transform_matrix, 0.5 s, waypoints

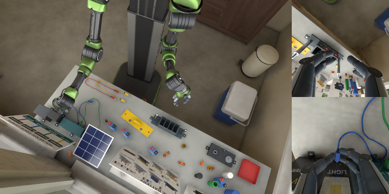R 610 -314 812, 6 -1 -100, 1 100 -1, 7, tips 0 -19 144, 12 6 145, -12 3 146. L 322 399 941, 21 16 -96, -49 87 3, 34, tips 0 26 146, 12 -25 147, -12 -25 147. Base. Camera 842 241 2175, -36 -5 -93, -33 94 8
right matrix: -0.998 0.010 0.063 0.610 0.009 1.000 -0.009 -0.314 -0.063 -0.009 -0.998 0.812; gripper: 0.007; thumb: 0.000 -0.019 0.144; index: 0.012 0.006 0.145; middle: -0.012 0.003 0.146
left matrix: -0.845 -0.491 0.211 0.322 -0.467 0.871 0.156 0.399 -0.260 0.034 -0.965 0.941; gripper: 0.034; thumb: 0.000 0.026 0.146; index: 0.012 -0.025 0.147; middle: -0.012 -0.025 0.147
base: 0.000 0.000 0.000

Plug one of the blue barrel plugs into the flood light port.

right matrix: -0.999 -0.012 0.052 0.617 -0.013 1.000 -0.007 -0.315 -0.051 -0.008 -0.999 0.810; gripper: 0.000; thumb: 0.000 -0.005 0.139; index: 0.012 -0.006 0.139; middle: -0.012 -0.011 0.139
left matrix: -0.845 -0.491 0.211 0.322 -0.467 0.871 0.156 0.399 -0.261 0.033 -0.965 0.941
